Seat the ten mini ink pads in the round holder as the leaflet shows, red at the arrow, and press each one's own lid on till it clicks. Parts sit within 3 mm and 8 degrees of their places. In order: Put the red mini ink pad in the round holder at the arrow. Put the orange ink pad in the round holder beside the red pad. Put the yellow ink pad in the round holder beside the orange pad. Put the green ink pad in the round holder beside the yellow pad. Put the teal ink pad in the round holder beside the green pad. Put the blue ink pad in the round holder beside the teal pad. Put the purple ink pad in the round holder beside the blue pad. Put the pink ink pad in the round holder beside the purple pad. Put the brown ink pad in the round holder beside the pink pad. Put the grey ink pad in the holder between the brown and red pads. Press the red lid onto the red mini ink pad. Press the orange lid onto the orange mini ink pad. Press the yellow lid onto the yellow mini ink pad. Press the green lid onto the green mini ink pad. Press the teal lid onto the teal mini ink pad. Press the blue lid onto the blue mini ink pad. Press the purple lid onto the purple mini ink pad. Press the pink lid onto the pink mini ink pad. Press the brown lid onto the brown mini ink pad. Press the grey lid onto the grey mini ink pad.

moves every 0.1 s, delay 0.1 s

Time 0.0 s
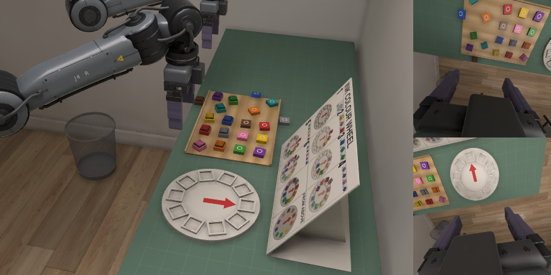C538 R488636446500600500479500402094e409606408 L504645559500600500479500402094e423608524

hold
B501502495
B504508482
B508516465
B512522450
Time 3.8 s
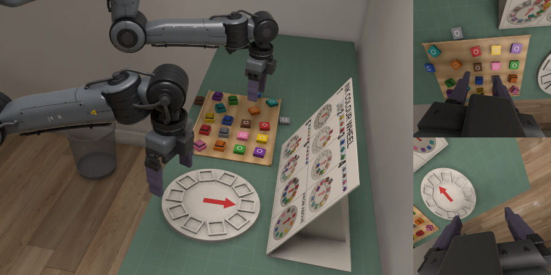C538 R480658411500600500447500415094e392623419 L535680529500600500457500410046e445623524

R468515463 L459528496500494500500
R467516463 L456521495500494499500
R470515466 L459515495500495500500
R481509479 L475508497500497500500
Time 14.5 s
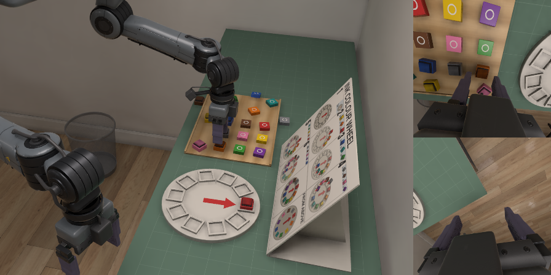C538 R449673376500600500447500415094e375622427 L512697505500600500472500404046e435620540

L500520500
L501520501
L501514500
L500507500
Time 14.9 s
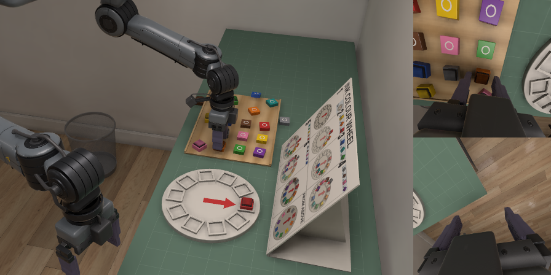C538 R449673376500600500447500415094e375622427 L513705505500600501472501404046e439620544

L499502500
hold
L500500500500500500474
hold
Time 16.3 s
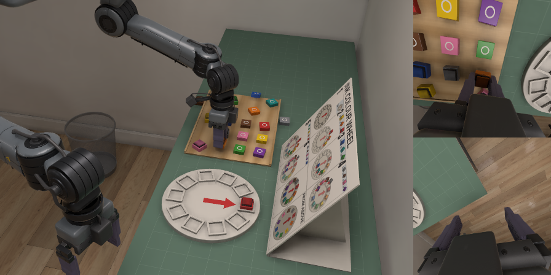C538 R449673376500600500447500415094e375622427 L512700504500600500471500404031e437620540

L506481459500509501500
L506491452500509500500
L506497451500509500500
L506499450500509500500
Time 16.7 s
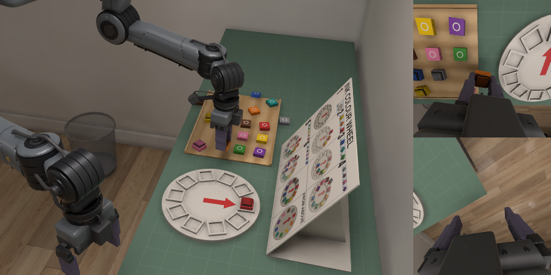C538 R449673376500600500447500415094e375622427 L515693486500600500459500409031e445622533

L506500449500509500500
L506500449500509500500
L505500450499509500500
L505500449499509500500
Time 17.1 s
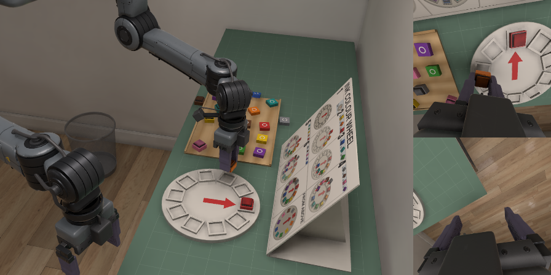C538 R449673376500600500447500415094e375622427 L518693463500600501446500416031e458623523

L505501449499509500500
L506502450500509500500
L505505455500509500500
L504509461499509500500
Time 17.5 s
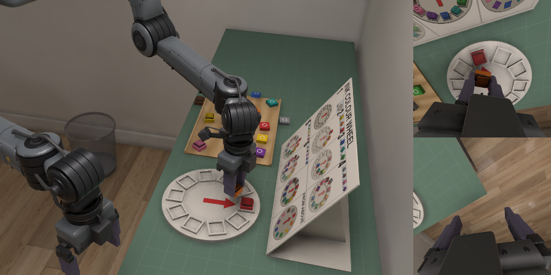C538 R449673376500600500447500415094e375622427 L520694441500600501435500424031e471619509

L503512475499507500500
L502512487500505500500
L501508495500503500500
hold
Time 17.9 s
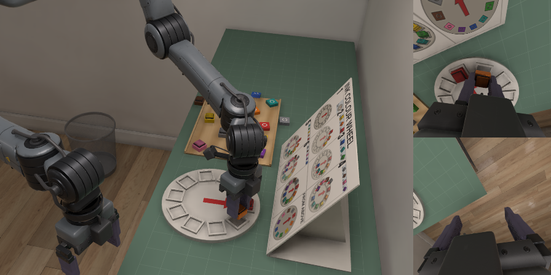C538 R449673376500600500447500415094e375622427 L522699432500600501428500431031e477616503

hold
hold
L499505500
L499510500
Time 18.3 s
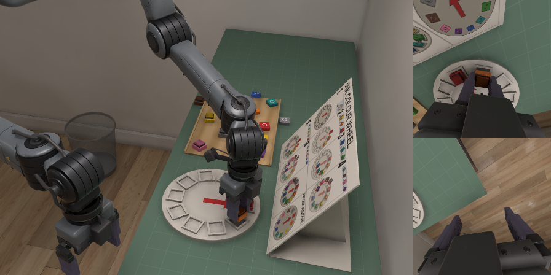C538 R449673376500600500447500415094e375622427 L522700431500600500428500431031e478616503

L499510501
L500508501
L501506500
L501504500
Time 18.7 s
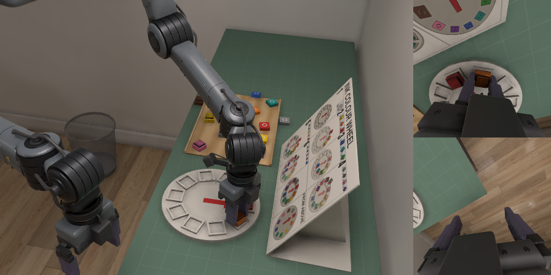C538 R449673376500600500447500415094e375622427 L521704432500600500428500431031e479615502

hold
L499501500
hold
hold
L500501500500500500515
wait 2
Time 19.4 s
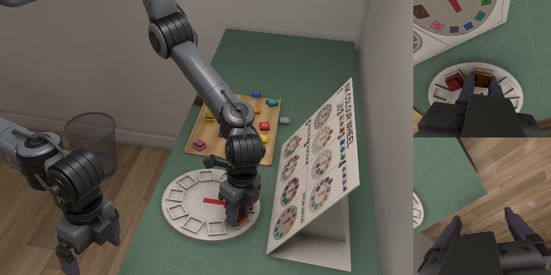C538 R449673376500600500447500415094e375622427 L521705432500600500428500431031e479615502

hold
hold
hold
hold
hold
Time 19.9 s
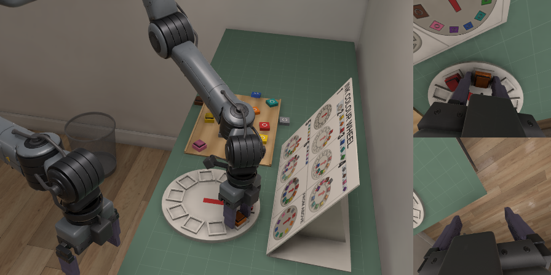C538 R449673376500600500447500415094e375622427 L521705432500600500428500431046e479615502

L499488501
L499478505
L497479522500496500500
L495484541500491500500
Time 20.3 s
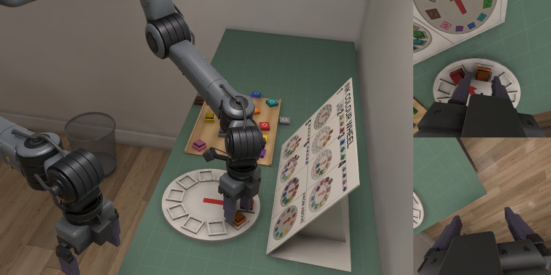C538 R449673376500600500447500415094e375622427 L521698435500600500429500429046e474618507

L492491553500489500500
L492497556500490500500
L492500556500490500500
L493501556501489500500
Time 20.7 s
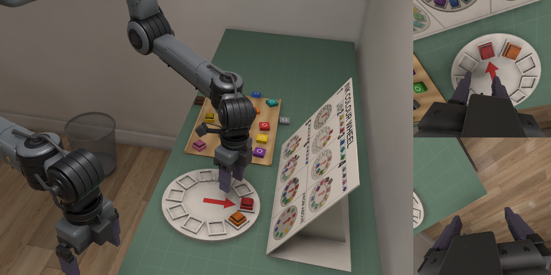C538 R449673376500600500447500415094e375622427 L517695459500600499441500419046e459623524

L492501556501489500500
L492500556500490500500
L492500556500490500500e470497522
L493501555501489500500e472495518
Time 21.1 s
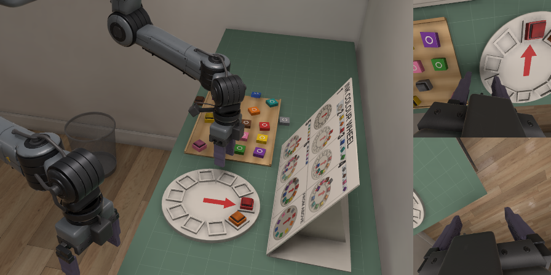C538 R449673376500600500447500415094e375622427 L513695483500600499455500411046e445622535

L493501555501489500500e470494513
L491500554500490501500e470493508
L492500555500490500500e473494503
L493500555500490500500e475494500
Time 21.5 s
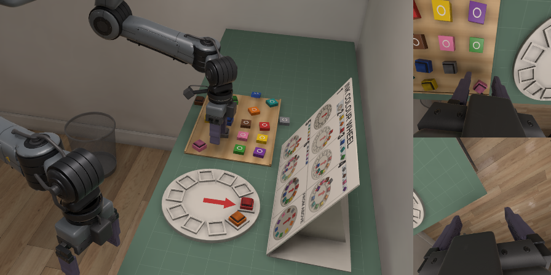C538 R449673376500600500447500415094e375622427 L510695508500600500470500405046e432619539

L492501555501490500500e479495495
L493501554501489500500e484496493
L493502550500489500500e490498492
L494502544500490500500e495499494
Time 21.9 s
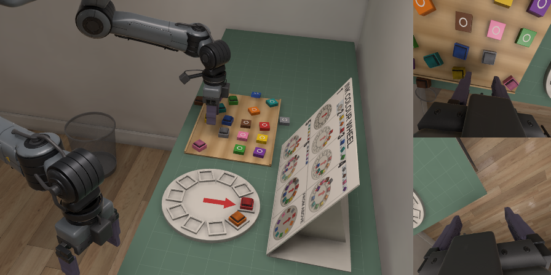C538 R449673376500600500447500415094e375622427 L506695531500600499486499401046e424618535

L496505533501492500500e498500499
L497506521501494500500e499500503
L499504510500496500500e500499503
L500501503e500499502
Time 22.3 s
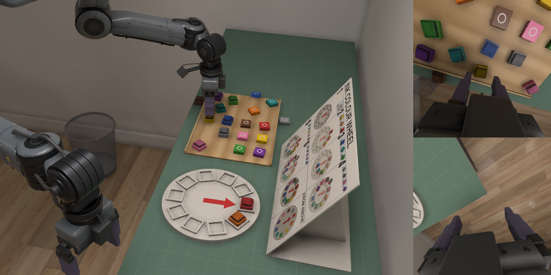C538 R449673376500600500447500415094e375622427 L505697542500600500496500400046e424618535

Le500500502
hold
hold
L501510500500501500500
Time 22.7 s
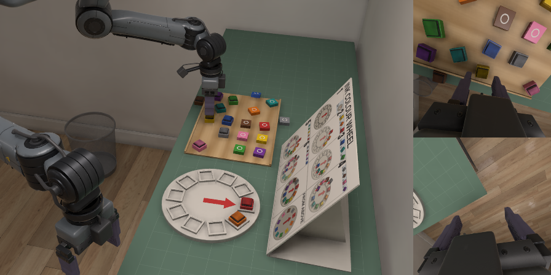C538 R449673376500600500447500415094e375622427 L505697542500600500496500400046e424618535

L501520500500502500500
L500520501
L499514500
L500507499
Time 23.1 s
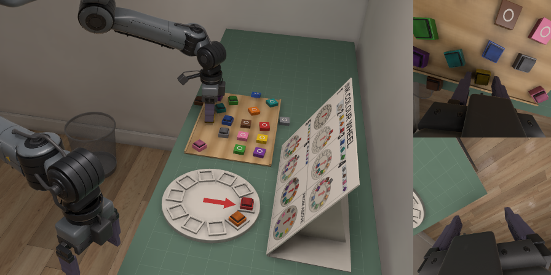C538 R449673376500600500447500415094e375622427 L505705542500600500494500400046e425617542

L500502500
hold
L500500500500500500474
hold
hold
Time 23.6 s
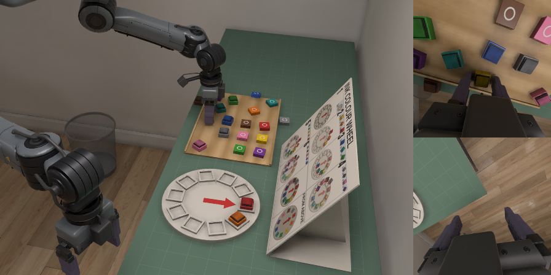C538 R449673376500600500447500415094e375622427 L505706542500600500494500400045e425617543

hold
hold
hold
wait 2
L500489500
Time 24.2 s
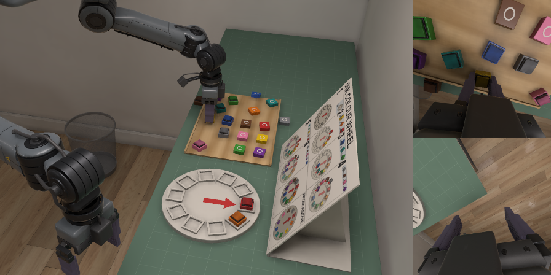C538 R449673376500600500447500415094e375622427 L505706542500600500494500400031e425617543

L500478497
L500473483500499500500
L501474467500498500500
L501483455500498501500
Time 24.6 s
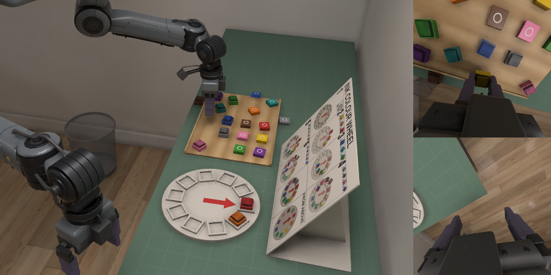C538 R449673376500600500447500415094e375622427 L505695534501600500496500400031e423618533

L501492448500498501500
L502497446500497500500
L501500446
L500501446500498500500
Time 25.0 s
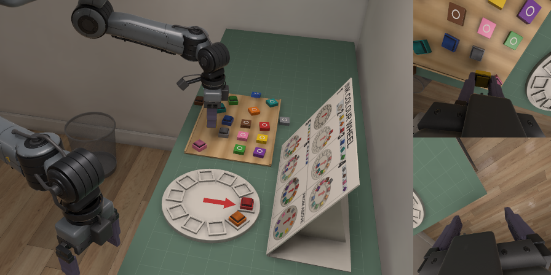C538 R449673376500600500447500415094e375622427 L506693511500600500499500400031e425618537

L500500446500497500500
L501500445
L501500445499498500500
L502499445499498500500
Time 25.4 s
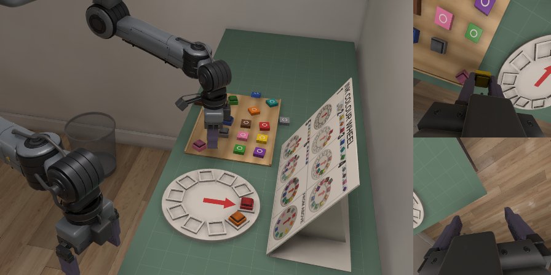C538 R449673376500600500447500415094e375622427 L506693487500600500503501400031e436621538

L501499446499498500500
L501500446500497500500
L501500446500497500500
L501500445499498500500
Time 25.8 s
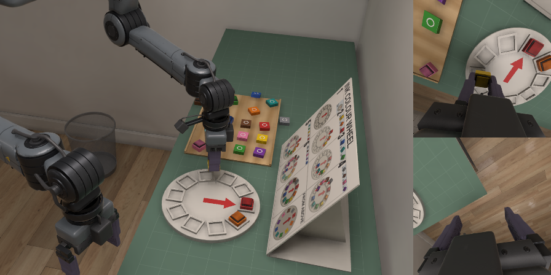C538 R449673376500600500447500415094e375622427 L507693463500600501507501400031e449623529

L501500445499498500500
L501500446500498500500
L501501447500498500500
L501505451499498500500
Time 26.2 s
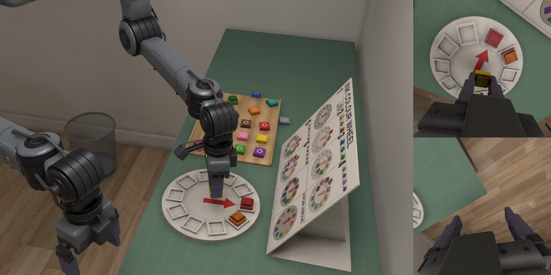C538 R449673376500600500447500415094e375622427 L508694439500600501510501401031e460622513

L500509458499498500500
L500512471500498500500
L500513484
L500508494499499499500
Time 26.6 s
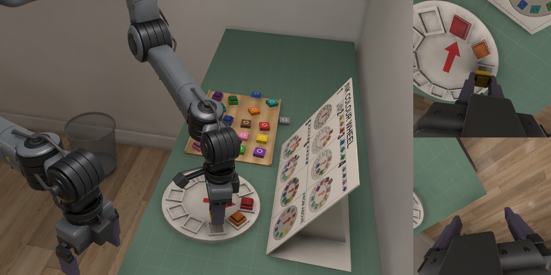C538 R449673376500600500447500415094e375622427 L508699425500600501513501401031e466619501

L500502499
L500500501500500500500
hold
L500501499
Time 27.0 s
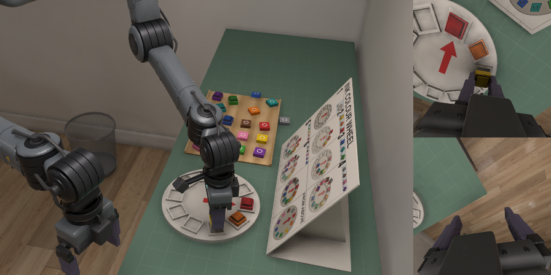C538 R449673376500600500447500415094e375622427 L508699425500600500513500401031e466619501

L500506500
L500510500
L500509500
L500507500e505499499
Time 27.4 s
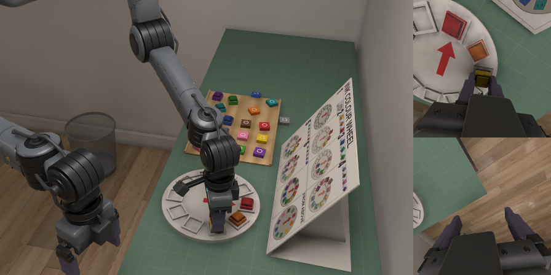C538 R449673376500600500447500415094e375622427 L508703425500600500513500401031e467618500

L500506500
L501505501
hold
L500501500
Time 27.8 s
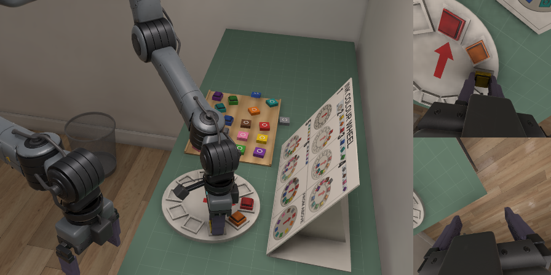C538 R449673376500600500447500415094e375622427 L508704425500600500513500401031e468618500

hold
hold
L500501500500500500515
hold
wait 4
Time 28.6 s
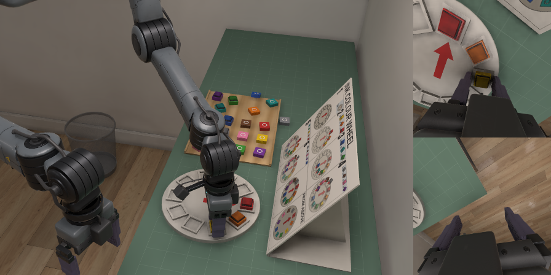C538 R449673376500600500447500415094e375622427 L508705425500600500513500401046e468618500

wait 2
L500488501
L501478505
L503479522
L505485540
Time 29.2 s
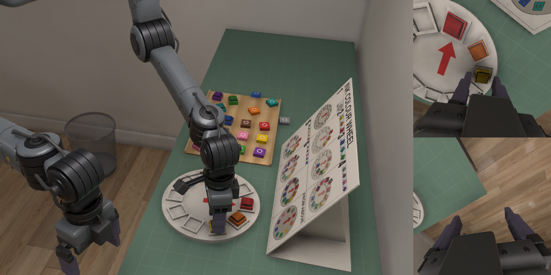C538 R449673376500600500447500415094e375622427 L509698427500600500513500401046e465620505

L506492551
L507497554
L507499555
L507500555
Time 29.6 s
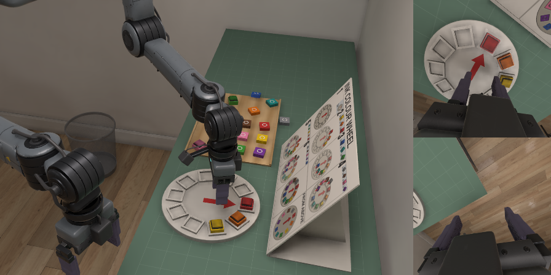C538 R449673376500600500447500415094e375622427 L511695449500600500513500401046e456623521

L507501554
L507501554
L507501554500501500500
L506500554
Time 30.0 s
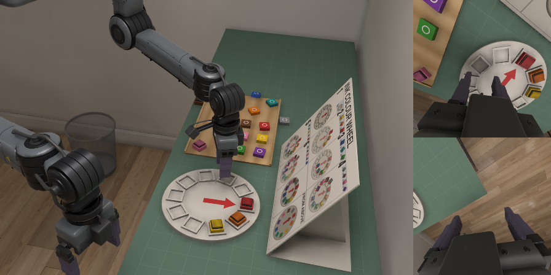C538 R449673376500600500447500415094e375622427 L514695473500600500513500401046e446623531

L506500553
L507500553
L508500553501500500500
L507501553e491498501
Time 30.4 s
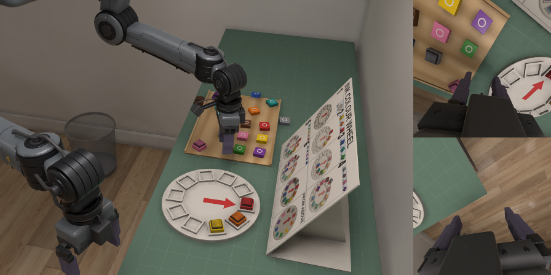C538 R449673376500600500447500415094e375622427 L517695497500600499512499401046e437621533

L507500554e495499499
L507500554
L507500553
L507500553
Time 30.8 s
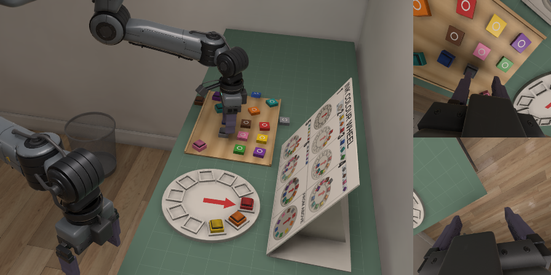C538 R449673376500600500447500415094e375622427 L519695521500600500512500401046e435621531

L508500554
L507500554
L507500554500501500500
L507500553
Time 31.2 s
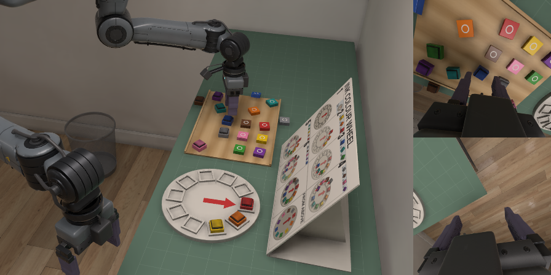C538 R449673376500600500447500415094e375622427 L522695544500600500512500401046e441622530

L507501549
L506502543501500500500
L504504532
L502506521
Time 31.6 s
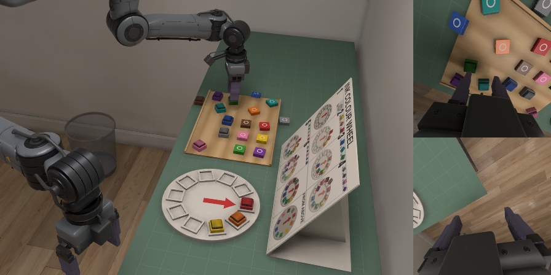C538 R449673376500600500447500415094e375622427 L525696565500600500511500401046e448622536

L501504510
L500501503
hold
L500500500
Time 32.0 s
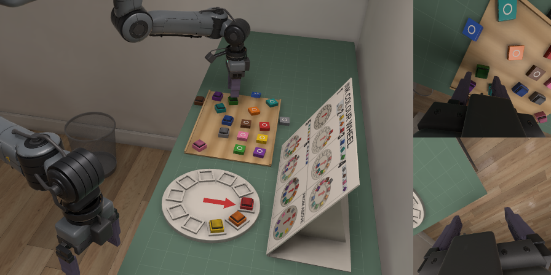C538 R449673376500600500447500415094e375622427 L525697569500600500511500401046e449622538

L500502500
L501511500
L501519499
L500519500
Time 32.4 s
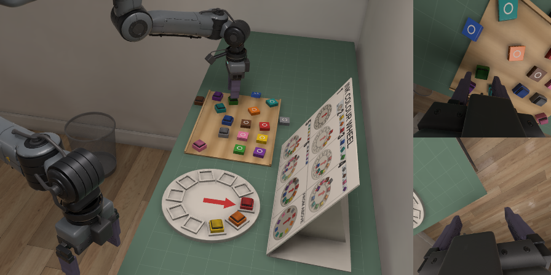C538 R449673376500600500447500415094e375622427 L525701569500600500511500401046e449621542

L499514500
L500507500
L500502500
hold
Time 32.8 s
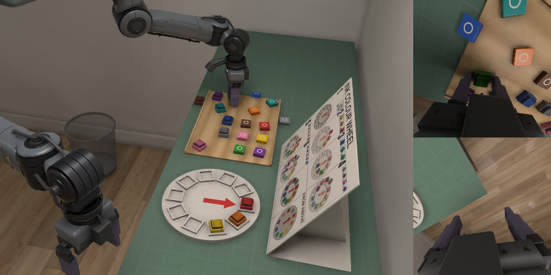C538 R449673376500600500447500415094e375622427 L525706569500600500511500401046e449621544

L500500500500500500474
hold
hold
hold
hold
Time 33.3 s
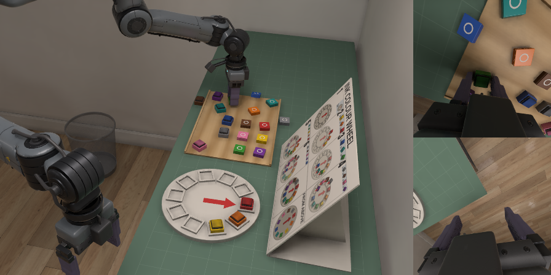C538 R449673376500600500447500415094e375622427 L525706569500600500511500401032e449621544

hold
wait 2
L500489499
L499477496500501500500
L496473483500503500500
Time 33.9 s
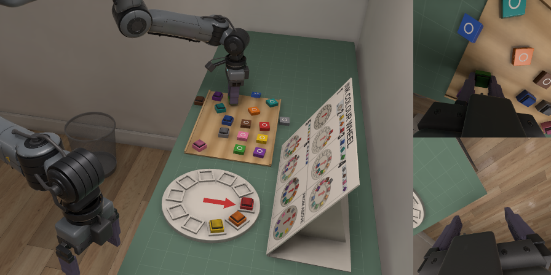C538 R449673376500600500447500415094e375622427 L525702568500600500511500401031e448621541

L492475467500505500500
L489484454500506501500
L488493447500506501500
L487498446500506500500
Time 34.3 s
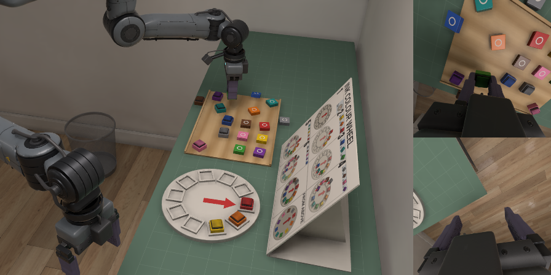C538 R449673376500600500447500415094e375622427 L522693553500600500503500400031e441622530

L486500446499506500500
L487500445499507500500
L488500445500507500500
L488500446500506500500
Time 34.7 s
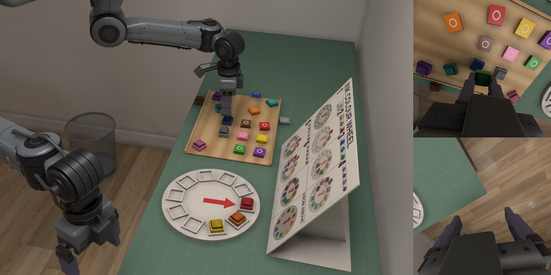C538 R449673376500600500447500415094e375622427 L517693528500600501493501400031e432621531

L488500446499506500500
L488500446499506500500
L487501446499506500500
L487501446499507500500
